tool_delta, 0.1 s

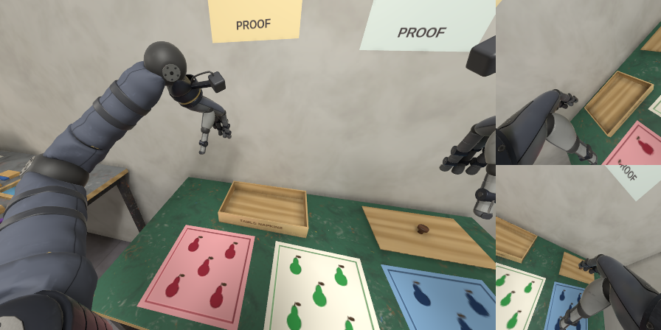R 329 170 219, 0 100 0, 47 0 88, 96, tips 15 -12 123, 21 106 124, 4 106 125, -13 107 122, -28 104 102. L -90 215 473, 0 100 0, -47 0 -88, 96, tips 15 12 123, 21 -106 124, 4 -106 125, -13 -107 122, -28 -104 102. Base. Head 28 32. Camera 587, 0 53 85, 100 0 0

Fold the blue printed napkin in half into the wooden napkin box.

R500500500500500500500 L500500500500500500500 B500500439
